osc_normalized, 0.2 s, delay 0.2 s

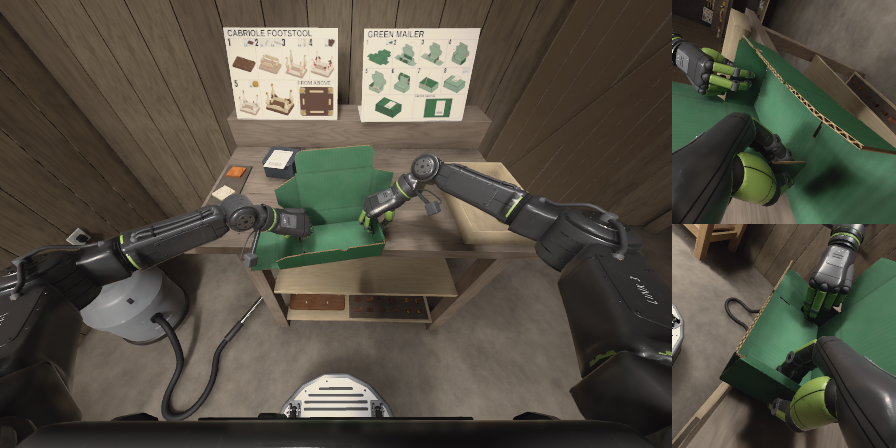R 524 -116 900, 3 1 -100, -10 99 1, 8, tips 17 34 124, 25 57 124, 6 58 123, -10 44 54, -22 41 51. L 516 105 882, 47 2 -88, -3 100 0, 0, tips 11 -38 123, 22 -49 124, 5 -49 123, -10 -43 56, -22 -42 51. Base. Head 0 49. Camera 95 0 1409, 66 0 -75, 0 -100 0

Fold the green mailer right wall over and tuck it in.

[0.003, 0.000, -0.009, 0.000, 0.000, 0.000, 0.77, -0.001, 0.004, -0.007, 0.000, 0.000, 0.000, 0.000, 0.000, 0.000, 0.002, -0.004, -0.009, 0.000, 0.000, 0.000, 0.001, 0.002, -0.001, 0.000, 0.000, 0.000, 1.00, 0.000, 0.000, 0.000, 0.000, 0.000, 0.000, 0.000, 0.000, 0.000, 0.000, 0.000, 0.000, 0.000, 0.000, 0.000, 0.000, 0.000, 0.000, 0.000, 0.000]
